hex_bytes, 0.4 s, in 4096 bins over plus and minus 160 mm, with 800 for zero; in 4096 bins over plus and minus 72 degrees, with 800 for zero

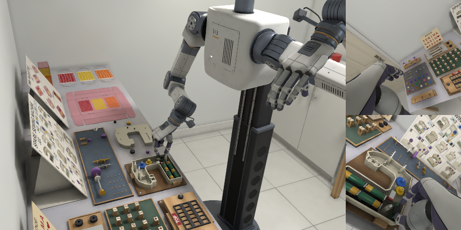R -15 806 1145, 0 100 -1, -93 0 -37, 10, tips 15 29 124, 15 64 125, 7 43 68, -10 40 60, -22 40 55. L 291 324 707, 0 100 0, 85 0 53, 96, tips 15 12 123, 21 -106 124, 4 -106 125, -13 -107 122, -28 -104 102. Base. Camera 859, 2 48 88, 100 -4 0

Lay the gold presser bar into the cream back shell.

7F485174B8018007D5E807FF80F7FF8008008008017FE8148017FE81880B7F1833800800800800800800000800800800800800800800800800800800800800800800800800800
